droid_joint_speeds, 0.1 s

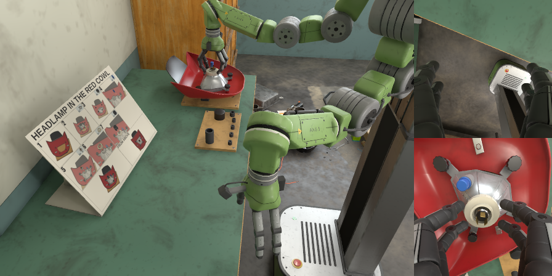R joints 13 18 44 45 129 136 -51, 589 -312 106, 0 0 -100, -97 23 0, 52, tips 18 -35 146, 18 33 146, -18 32 146, -18 -33 146. L joints 48 -17 79 48 57 -143 120, 362 506 125, 0 0 -100, 36 -93 0, 126, tips 18 74 147, 18 -74 147, -18 -74 147, -18 74 147. Torso joints 786. Base. Camera 386 979 730, 14 -78 -61, -99 -17 -2

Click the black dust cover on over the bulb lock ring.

[-0.27, -0.33, 0.52, 0.08, -0.44, 0.62, 0.17, 0.61, 0.000, 0.000, 0.000, 0.000, 0.039, 0.005, 0.000, 0.040, 0.011, 0.000, -0.040, 0.009, 0.01, 0.01, -0.01, 0.00, 0.00, 0.00, -0.01, 0.00, 0.000, 0.000, 0.000, 0.000, 0.000, 0.000, 0.000, 0.000, 0.000, 0.000, 0.000, 0.000, 0.000, 0.000, 0.000, 0.00]
